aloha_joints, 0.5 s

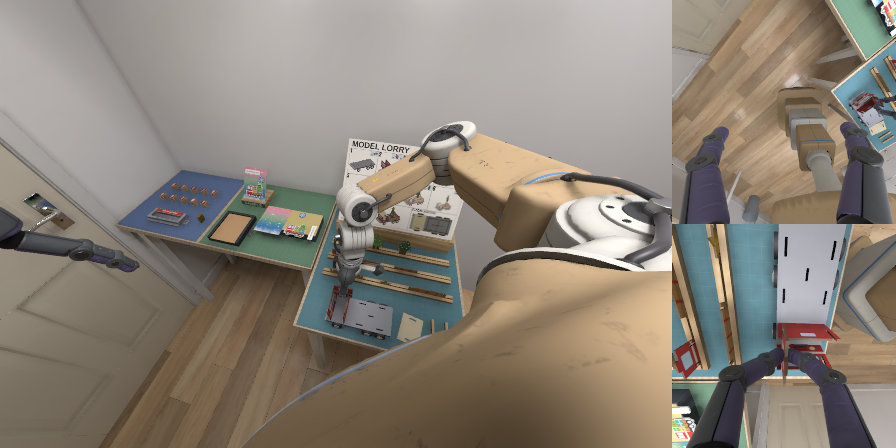R joints 76 39 -110 110 -61 -19 27, 304 -240 956, 0 8 -100, -65 76 6, 0, tips 0 -6 145, 0 8 146. L joints 131 15 -106 94 -84 39 -105, 377 163 1306, 0 0 -100, 0 -100 0, 126, tips 0 75 146, 0 -74 147. Torso joints 700. Base. Head -36 48. Camera 80 -46 1568, 54 -39 -75, -59 -81 0
[2.288, 0.268, -1.856, 1.637, -1.459, 0.678, -1.835, 1.00, 0.000, 0.075, 0.146, 0.000, -0.074, 0.147, 1.321, 0.678, -1.919, 1.913, -1.067, -0.325, 0.464, 0.00, 0.000, -0.006, 0.145, 0.000, 0.008, 0.146, 0.700, 0.000, 0.000, 0.000, -0.627, 0.838]

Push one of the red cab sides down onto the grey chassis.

[2.288, 0.269, -1.856, 1.637, -1.459, 0.679, -1.836, 1.00, 0.000, 0.075, 0.146, 0.000, -0.074, 0.147, 1.307, 0.729, -1.921, 1.963, -1.022, -0.377, 0.439, 0.00, 0.000, 0.005, 0.140, 0.000, -0.010, 0.137, 0.700, 0.000, 0.000, 0.000, -0.626, 0.838]
